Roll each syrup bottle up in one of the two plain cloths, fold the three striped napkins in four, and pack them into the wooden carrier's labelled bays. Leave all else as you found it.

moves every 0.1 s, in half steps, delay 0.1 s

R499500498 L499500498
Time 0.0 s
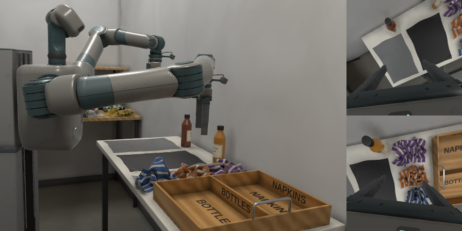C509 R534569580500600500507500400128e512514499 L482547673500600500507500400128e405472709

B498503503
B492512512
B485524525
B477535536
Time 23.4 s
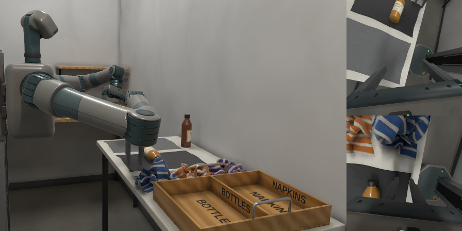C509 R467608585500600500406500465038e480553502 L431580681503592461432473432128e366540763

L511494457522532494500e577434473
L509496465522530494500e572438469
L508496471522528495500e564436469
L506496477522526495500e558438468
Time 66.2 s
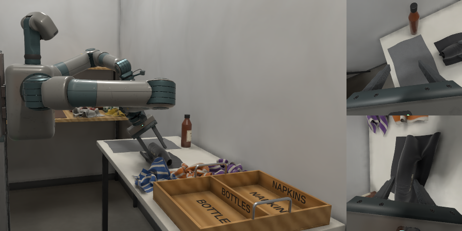C509 R491607627551584519421554471062e493530541 L466572697539591516515511402100e385500750

hold
hold
R498502499500500500496
hold
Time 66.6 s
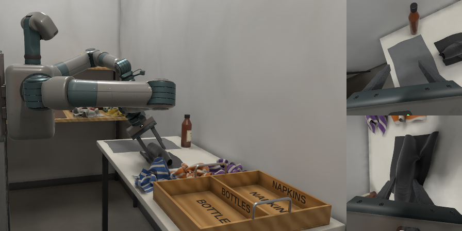C509 R490607627551584519421555472058e493531541 L466572697539591516515511402100e385500750

R498500499500500500496
hold
R498500499500500500496
hold
R499500498500500500496
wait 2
R500500500496498507500
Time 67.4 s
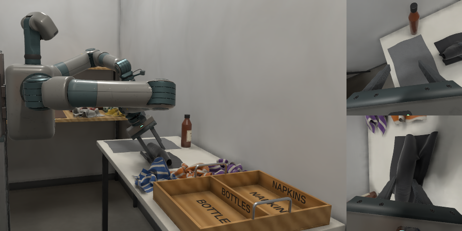C509 R490607627551584519421554471056e493530541 L466572697539591516515511402100e385500750

R502500501493498517500
R504500501491500527500
R506500502489500532500
R506500502486500536500
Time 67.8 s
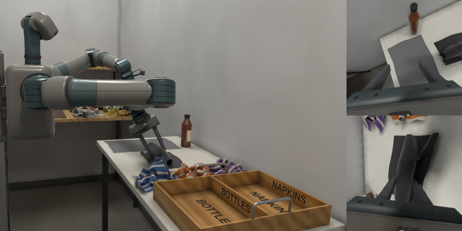C509 R491607627540591514415542469056e492528540 L466572697539591516515511402100e385500750

R508500502486500538500
R508500502485500540500
R508500502487500542500e501492513
R507500504487500542500
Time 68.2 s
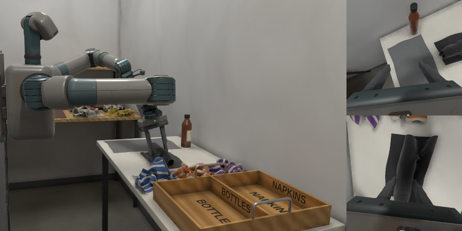C509 R492607628517598506408518466056e492527541 L466572697539591516515511402100e385500750

R507498504486500544500
R507498504484500543500
R508498502484500543500
R508498502485500542500
